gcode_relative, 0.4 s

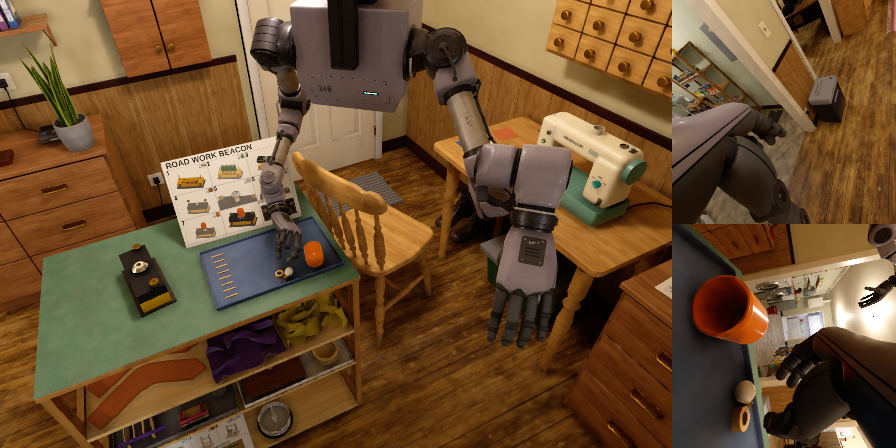R 232 -178 70, 72 -1 -69, 27 93 26, 38, tips 15 21 125, 23 74 125, 5 74 125, -11 40 66, -27 37 60. L 592 425 470, 0 0 -100, -100 0 0, 96, tips 15 12 123, 26 -105 124, 5 -106 125, -16 -106 122, -40 -102 103. Base. Camera 1105 357 1050, -71 -29 -65, -34 94 -5

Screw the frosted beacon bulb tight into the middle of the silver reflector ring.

T1 G91 G1 X-2.0 Y4.6 Z-0.2 A0.2 B-0.6 C0.4 S38.4
